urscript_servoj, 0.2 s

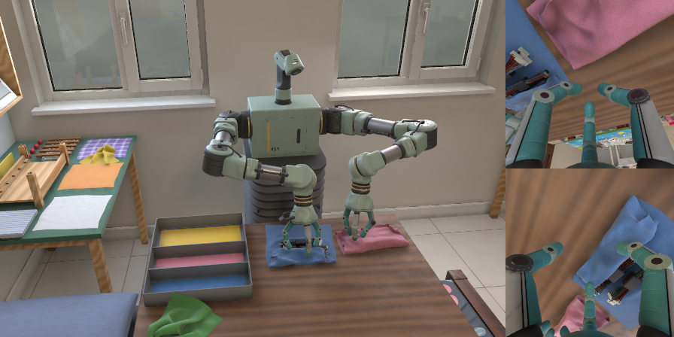R joints 96 14 -102 99 -130 92 58, 527 -2 75, 27 1 -96, -96 -3 -27, 88, tips 0 -52 147, 45 26 146, -45 26 147. L joints 100 43 -104 115 -123 86 141, 503 180 95, 23 -7 -97, -3 100 -8, 29, tips 0 22 146, 19 -11 147, -20 -12 146. Torso joints 242. Base. Camera 1643 -266 973, -88 8 -47, 10 100 -2
servoj([1.6707, 0.2368, -1.7792, 1.7232, -2.2638, 1.6045, 1.0164]) # right
rq_move(97) # right
set_thumb([0.000, -0.052, 0.147]) # right
set_index([0.045, 0.026, 0.146]) # right
set_middle([-0.045, 0.026, 0.147]) # right
servoj([1.7480, 0.7508, -1.8147, 2.0012, -2.1454, 1.4993, 2.4540]) # left
rq_move(203) # left
set_thumb([0.000, 0.022, 0.146]) # left
set_index([0.019, -0.011, 0.147]) # left
set_middle([-0.020, -0.012, 0.146]) # left
set_torso([0.242])
set_base([0.000, 0.000, 0.0000])

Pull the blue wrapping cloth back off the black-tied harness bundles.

servoj([1.6640, 0.2310, -1.7808, 1.6808, -2.2570, 1.5912, 0.9874]) # right
rq_move(96) # right
set_thumb([0.000, -0.053, 0.147]) # right
rq_move(202) # left
set_thumb([0.000, 0.023, 0.147]) # left
set_middle([-0.020, -0.012, 0.147]) # left
set_base([0.000, 0.000, 0.0001])
